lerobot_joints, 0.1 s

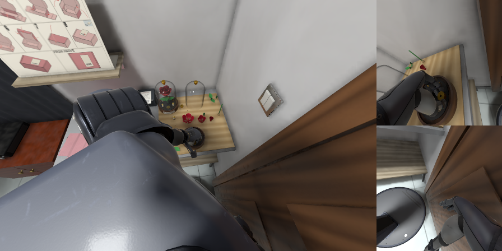R joints -46 5 -9 126 0 -68 3, 152 -164 807, -43 0 -90, 89 15 -42, 96, tips 15 -12 123, 21 106 124, 4 106 125, -13 107 122, -28 104 102. L joints -17 58 -43 128 -14 -57 74, 294 243 857, 0 1 -100, -100 1 0, 15, tips 15 -31 124, 23 -61 125, 6 -61 125, -10 -41 62, -21 -39 56. Torso joints 843. Base. Head 51 60. Camera 91 51 1537, 31 38 -87, 77 -63 0
{"right_j1.pos": -45.6, "right_j2.pos": 5.5, "right_j3.pos": -9.4, "right_j4.pos": 125.9, "right_j5.pos": 0.3, "right_j6.pos": -68.2, "right_j7.pos": 2.9, "right_grip.pos": 100, "right_thumb_x.pos": 14.9, "right_thumb_y.pos": -12.0, "right_thumb_z.pos": 123.1, "right_index_x.pos": 21.1, "right_index_y.pos": 105.7, "right_index_z.pos": 124.2, "right_middle_x.pos": 3.9, "right_middle_y.pos": 106.3, "right_middle_z.pos": 125.3, "right_ring_x.pos": -12.6, "right_ring_y.pos": 106.7, "right_ring_z.pos": 121.6, "right_little_x.pos": -28.2, "right_little_y.pos": 104.4, "right_little_z.pos": 102.2, "left_j1.pos": -17.5, "left_j2.pos": 58.1, "left_j3.pos": -43.0, "left_j4.pos": 128.0, "left_j5.pos": -13.6, "left_j6.pos": -57.0, "left_j7.pos": 73.8, "left_grip.pos": 15, "left_thumb_x.pos": 14.9, "left_thumb_y.pos": -31.5, "left_thumb_z.pos": 123.9, "left_index_x.pos": 23.4, "left_index_y.pos": -61.5, "left_index_z.pos": 125.3, "left_middle_x.pos": 6.1, "left_middle_y.pos": -60.7, "left_middle_z.pos": 125.1, "left_ring_x.pos": -10.0, "left_ring_y.pos": -40.5, "left_ring_z.pos": 61.6, "left_little_x.pos": -20.8, "left_little_y.pos": -39.1, "left_little_z.pos": 55.9, "t1.pos": 843.0, "forward.pos": 0.0, "left.pos": 0.0, "turn_left.pos": 0.0, "pan.pos": 50.7, "tilt.pos": 60.2}

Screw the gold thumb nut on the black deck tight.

{"right_j1.pos": -45.5, "right_j2.pos": 5.5, "right_j3.pos": -9.3, "right_j4.pos": 125.8, "right_j5.pos": 0.5, "right_j6.pos": -68.2, "right_j7.pos": 2.9, "right_grip.pos": 100, "right_thumb_x.pos": 14.9, "right_thumb_y.pos": -12.0, "right_thumb_z.pos": 123.1, "right_index_x.pos": 21.1, "right_index_y.pos": 105.6, "right_index_z.pos": 124.3, "right_middle_x.pos": 3.9, "right_middle_y.pos": 106.3, "right_middle_z.pos": 125.3, "right_ring_x.pos": -12.6, "right_ring_y.pos": 106.7, "right_ring_z.pos": 121.6, "right_little_x.pos": -28.2, "right_little_y.pos": 104.3, "right_little_z.pos": 102.2, "left_j1.pos": -8.9, "left_j2.pos": 68.2, "left_j3.pos": -50.5, "left_j4.pos": 125.1, "left_j5.pos": -2.4, "left_j6.pos": -36.3, "left_j7.pos": 54.9, "left_grip.pos": 0, "left_thumb_x.pos": 15.9, "left_thumb_y.pos": -42.1, "left_thumb_z.pos": 120.6, "left_index_x.pos": 22.5, "left_index_y.pos": -56.4, "left_index_z.pos": 124.1, "left_middle_x.pos": 6.0, "left_middle_y.pos": -55.2, "left_middle_z.pos": 123.4, "left_ring_x.pos": -10.0, "left_ring_y.pos": -40.5, "left_ring_z.pos": 58.6, "left_little_x.pos": -20.0, "left_little_y.pos": -39.9, "left_little_z.pos": 54.1, "t1.pos": 842.9, "forward.pos": 0.0, "left.pos": 0.0, "turn_left.pos": 0.0, "pan.pos": 50.6, "tilt.pos": 60.2}
